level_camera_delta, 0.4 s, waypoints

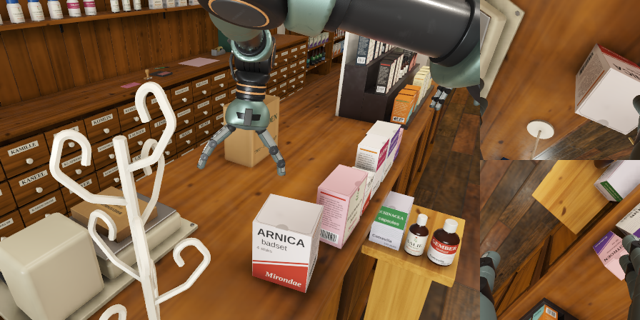R 679 362 1050, 0 100 0, -98 0 -19, 126, tips 0 -75 146, 12 74 147, -12 74 147. L -1 363 646, -12 98 -17, 99 12 -3, 126, tips 0 86 139, 12 -85 140, -12 -85 140. Camera 584, 0 47 88, 100 1 0

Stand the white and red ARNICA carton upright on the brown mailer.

R500500500500500500500 L612530461477542490500t500500500i500501500m500500500
